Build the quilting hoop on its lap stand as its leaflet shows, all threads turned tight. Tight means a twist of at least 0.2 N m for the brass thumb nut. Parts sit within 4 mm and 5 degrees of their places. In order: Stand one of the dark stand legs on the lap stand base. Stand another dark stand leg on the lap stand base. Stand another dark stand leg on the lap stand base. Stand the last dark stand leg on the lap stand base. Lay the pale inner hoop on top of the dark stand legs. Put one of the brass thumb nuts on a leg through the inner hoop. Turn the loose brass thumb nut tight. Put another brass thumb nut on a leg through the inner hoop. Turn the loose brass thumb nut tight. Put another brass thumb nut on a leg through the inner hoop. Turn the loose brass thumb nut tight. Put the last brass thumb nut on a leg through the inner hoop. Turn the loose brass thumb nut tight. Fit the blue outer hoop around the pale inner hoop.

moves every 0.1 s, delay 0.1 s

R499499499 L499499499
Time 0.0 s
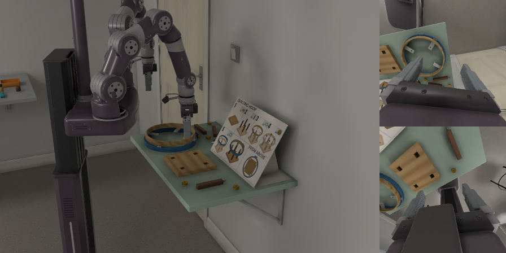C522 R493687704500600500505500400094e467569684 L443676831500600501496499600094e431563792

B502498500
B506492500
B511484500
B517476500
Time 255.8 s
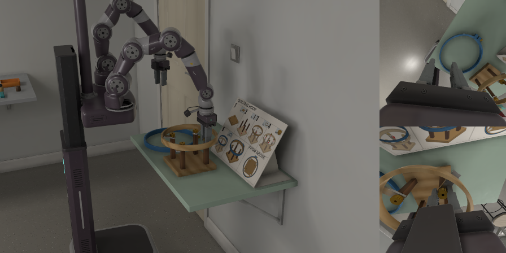C522 R515709730501600499534499406025e476594731 L457675842500600499572499431039e412569828

R499499500500553500500
R499499500500553500500
R499500500501552500500
R499500500501552500500
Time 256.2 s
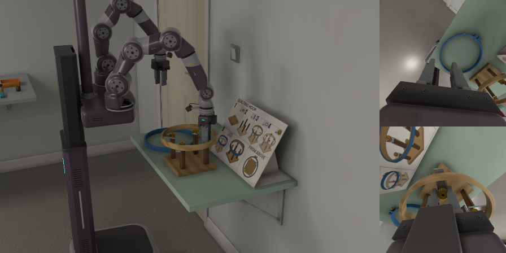C522 R515709730501600499451500413025e476594731 L457675842500600499572499431039e412569828

R499500500500551500500
R499499500500544500500
R499499500500534500500
R499499500500525500500
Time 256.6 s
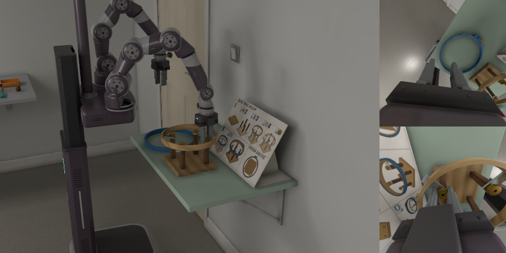C522 R515709730501600499410500457025e476594731 L457675842500600499572499431039e412569828

R499499500500520500500
R499499500500517500500
R499499500500517500500
R499499500500517500500
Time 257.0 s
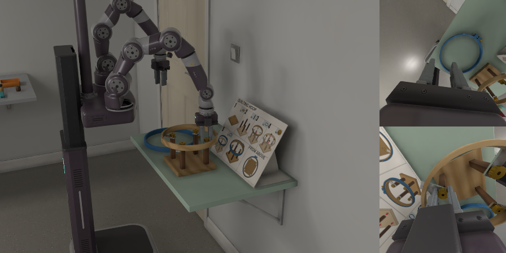C522 R515709730501600500401501487025e476594731 L457675842500600499572499431039e412569828

R499499500500516500500
R499499500500513500500
R499499500500509500500
R499499500500506500500
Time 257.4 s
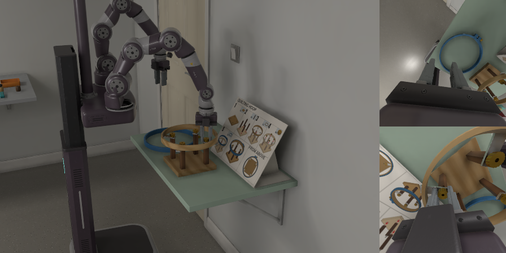C522 R515709730501600500400501509025e476594731 L457675842500600499572499431039e412569828

R499499500500498500500
hold
hold
hold
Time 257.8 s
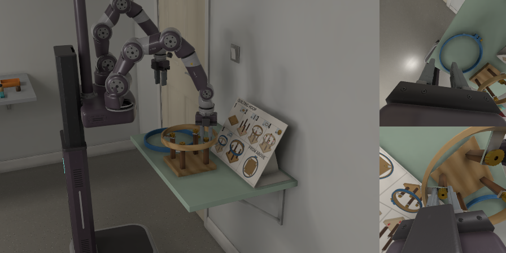C522 R515709730501600500401501510025e476594731 L457675842500600499572499431039e412569828

hold
R499499500500509500500
R499499500500519500500
R499499500500526500500
R499499500500528500500
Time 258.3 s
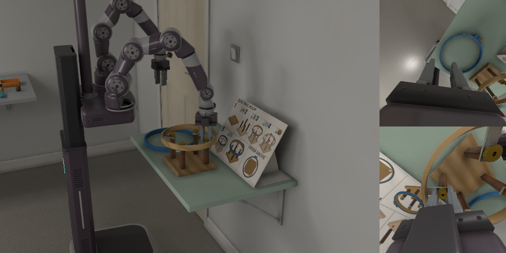C522 R515709730500600500402500522025e476594731 L457675842500600499572499431039e412569828

R499499500500524500500
R499499500500518500500
R499499500500510499500
hold
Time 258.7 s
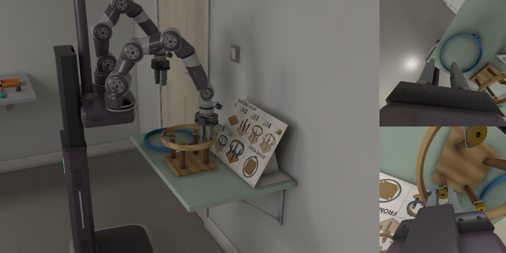C522 R515709730500600500415500553025e476594731 L457675842500600499572499431039e412569828

R499499500500500500500
hold
hold
R499499500500505500500
R499499500500511500500
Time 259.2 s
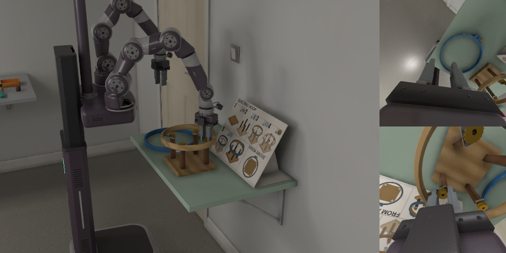C522 R515709730501600500417501556025e476594731 L457675842500600499572499431039e412569828

R499499500500513500500
R499499500500513500500
hold
R499499500500504500500
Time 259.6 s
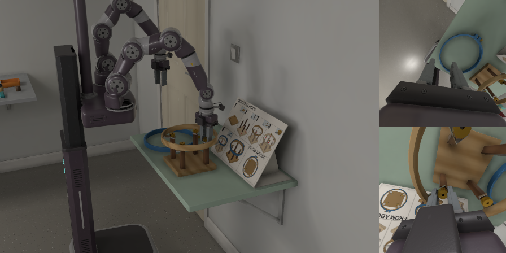C522 R515709730501600500427501569025e476594731 L457675842500600499572499431039e412569828

hold
hold
R499499500500500500514
hold
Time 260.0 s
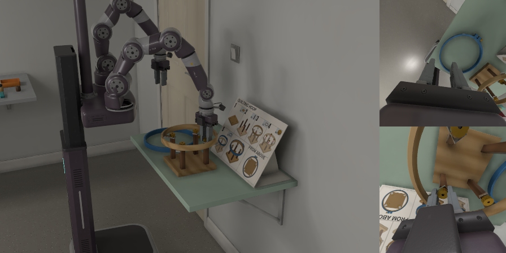C522 R515709730500600500428501570027e476594731 L457675842500600499572499431039e412569828

hold
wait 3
R498491502
R498483505500500500493
R496474515500499500500
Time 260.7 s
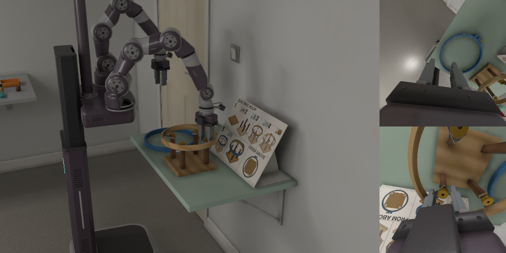C522 R515708730500600500428501570039e476593731 L458675842500600499572499431039e412569828

R495471526500497500500
R492474538500493500500
R491481546500490500500
R490490550500488500500
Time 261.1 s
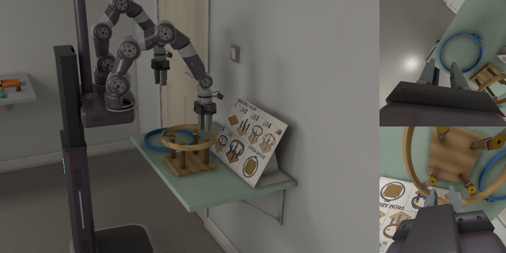C522 R513697740501600499425501566032e470586736 L457675842500600499572499431039e412569828

R490497552501486501500
R490504552501486501500
R490510551501486500500
R490516550501486500500
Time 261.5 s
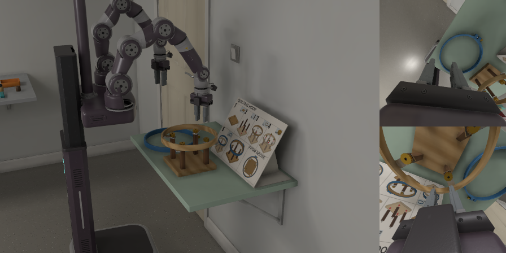C522 R510696761500600499414501552032e467586747 L458675842500600499572499431039e412569828

R490521548501486500500
R490525546501486500500
R491529544501485500500
R492532542501485500500
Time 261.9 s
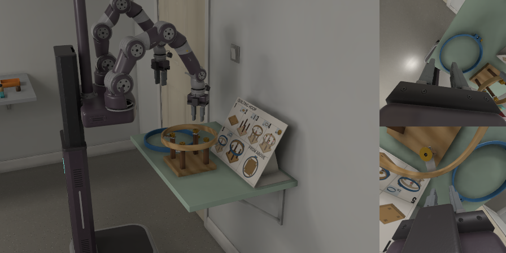C522 R507704781501600499406501534032e468592760 L457675842500600499572499431039e412569828

R492535539501486500500
R492538535501489500500
R493539530501491500500
R495533522
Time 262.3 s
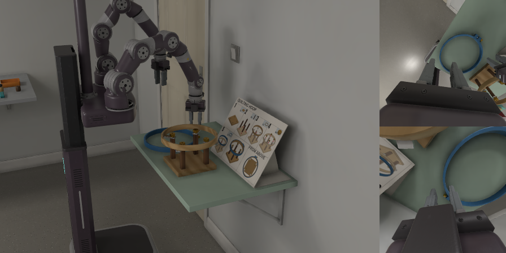C522 R504720799500600499401500514032e471609775 L457675842500600499572499431039e412569828

R497524514501498500500
R498512506
R499504501
hold
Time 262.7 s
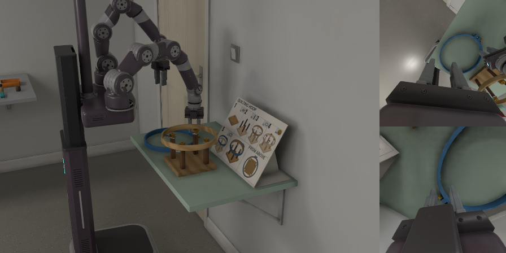C522 R503729804500600499401500511032e472615778 L457675842500600499572499431039e412569828

hold
hold
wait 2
R500499498
hold
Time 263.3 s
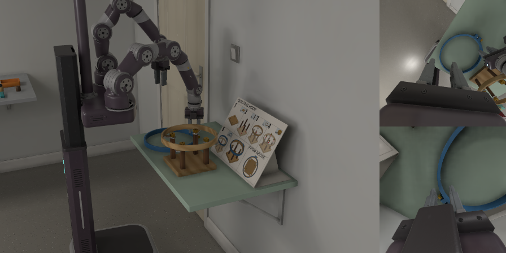C522 R503729804500600500401500511032e472615778 L457675842500600499572499431039e412569828

hold
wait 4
R501503500
R503506500
R505509499
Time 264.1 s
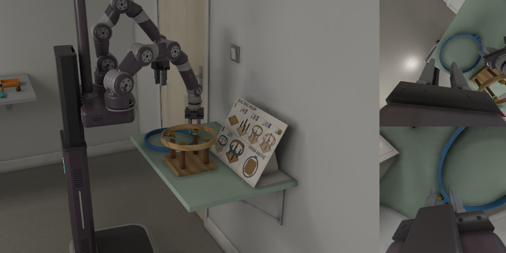C522 R503729804500600500401500511032e472616778 L457675842500600499572499431039e412569828

R505511499501499499500
R502514499
R500515500
R499513500
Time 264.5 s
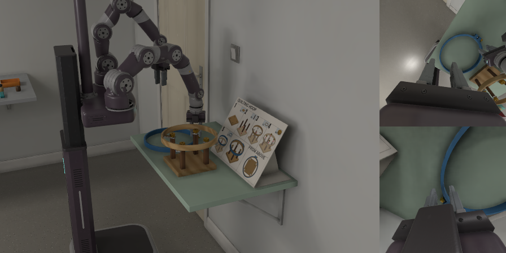C522 R505735804500600500400500510032e474622779 L457675842500600499572499431039e412569828

R500510499
R500506499
hold
hold
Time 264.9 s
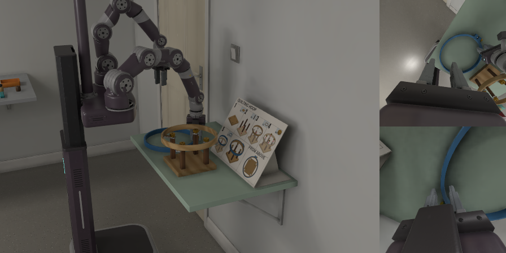C522 R505739804500600500400500510032e475624779 L457675842500600499572499431039e412569828

R499499499500500500468
hold
hold
hold
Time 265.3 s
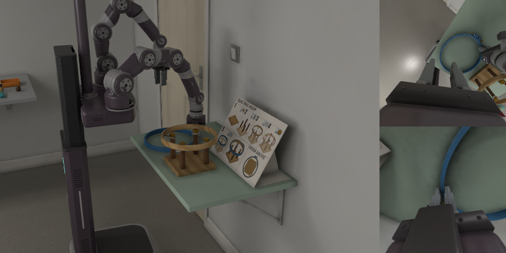C522 R505739804500600500400500510008e475625779 L457675842500600499572499431039e412569828

hold
hold
R499491499499502500500
R499480499499504500500
R499466498497508500500
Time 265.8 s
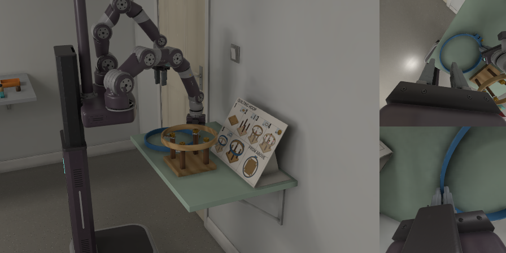C522 R505737804501600499401501511009e474624779 L457675842500600499572499431039e412569828

R500455496496511501500
R502448493495514501500
R503448489494514501500
R505450483494513501500
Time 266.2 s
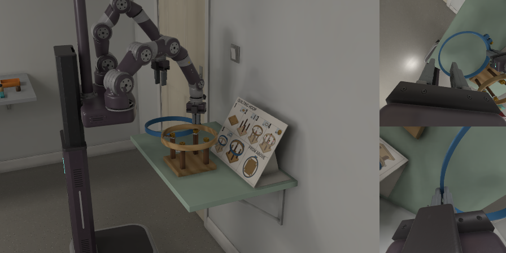C522 R506719802500600494404502528009e471611777 L457675842500600499572499431039e412569828

R508452478495512501500
R511458470497510501500
R514466463497507501500
R516475457498504501500
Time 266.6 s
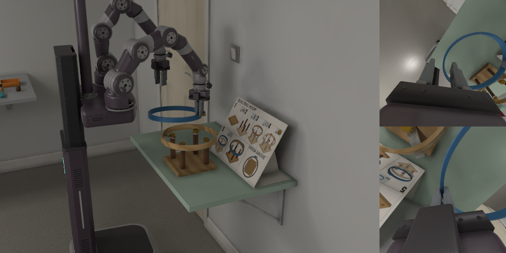C522 R509701792498599489409503542009e469598770 L457675842500600499572499431039e412569828

R518483454
R518490451501499501500
R518494450501497501500
R517497450502494501500
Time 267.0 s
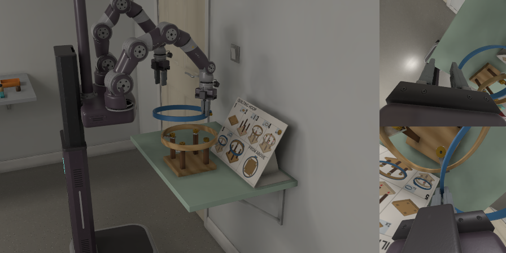C522 R517695773497599489410502543009e471592759 L457675842500600499572499431039e412569828

R517498450503492500500
R517499450504490500500
R516499450505488501500
R515500451505487501500
